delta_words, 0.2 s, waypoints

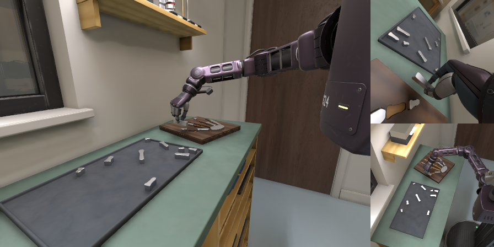R -27 179 716, -11 99 12, -75 0 -66, 3, tips 13 26 105, 14 47 106, 6 36 57, -8 35 51, -18 34 47. Base. Camera 260, -1 26 97, 100 2 0

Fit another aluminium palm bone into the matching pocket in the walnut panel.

R right 86 down 18 away 64 ccw 10 close 3t501504499i501496499m500500500r500499501l500500500 B500500500
